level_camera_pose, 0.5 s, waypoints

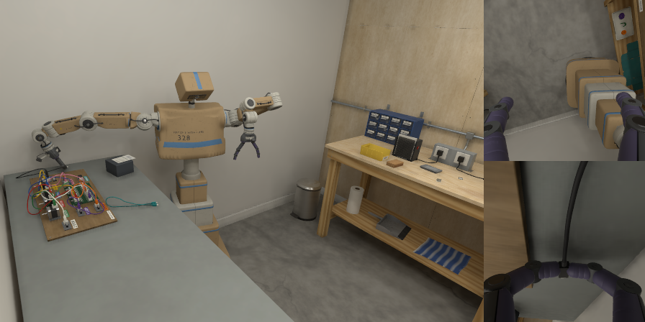R -989 801 1672, 31 91 26, -69 2 73, 6, tips 0 -12 129, 0 10 129. L 71 669 1692, 0 100 0, -94 0 -35, 126, tips 0 75 146, 0 -74 147. Base. Camera 814, 2 38 92, 100 -6 0
R253700668531591526431502573006t500500500i500500500 L518667673500600500406500465126t500500500i500500500 B500500500

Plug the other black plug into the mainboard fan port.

R248680660511599509431501572000t500514490i500479486
